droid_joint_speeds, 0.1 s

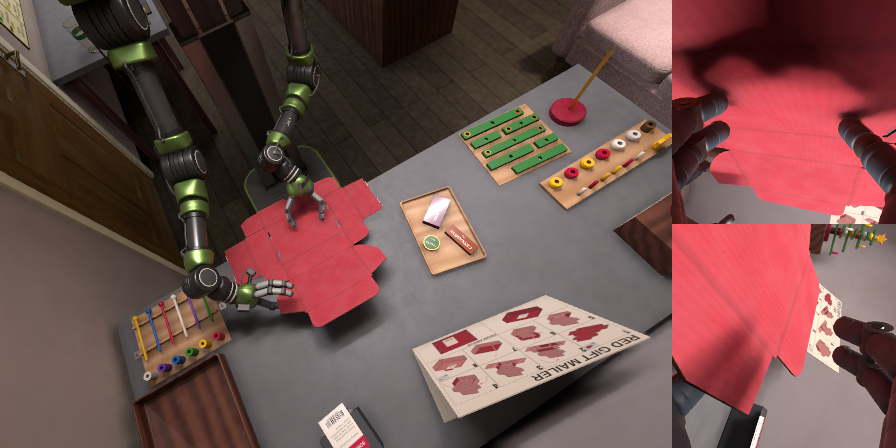R joints 16 31 57 37 -70 -91, 745 -211 895, 50 84 -21, -12 30 95, 71, tips 0 -45 145, 12 43 146, -12 43 146. L joints -47 -1 93 -53 -80 -38, 510 -47 803, 67 -27 -69, 30 95 -8, 79, tips 0 49 146, 12 -47 147, -12 -47 147. Torso joints 620. Base. Camera 1036 -100 1813, -41 11 -91, 49 86 -11

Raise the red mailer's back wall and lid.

[0.18, -0.18, 0.47, 0.47, -0.60, -0.23, 0.45, 0.000, 0.000, 0.000, 0.000, 0.000, 0.000, 0.000, 0.000, 0.000, 0.00, 0.00, 0.00, 0.00, 0.00, 0.00, 0.37, 0.000, 0.000, 0.000, 0.000, 0.000, 0.000, 0.000, 0.000, 0.000, 0.000, 0.000, 0.000, 0.00]
